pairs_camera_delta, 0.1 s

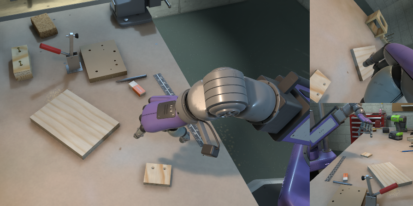R 10 73 761, 3 43 90, -99 -8 7, 54, tips 15 -2 122, 16 97 121, 7 36 87, -9 31 78, -18 32 70. Camera 761, 0 -68 -74

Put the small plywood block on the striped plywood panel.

position x=+0 y=+5 z=+6 grip=-1 thumb thumb_x=+0 thumb_y=+0 thumb_z=+0 index index_x=-1 index_y=+0 index_z=+0 middle middle_x=+0 middle_y=+0 middle_z=+0 ring ring_x=+0 ring_y=+0 ring_z=+0 little little_x=+1 little_y=+0 little_z=+0
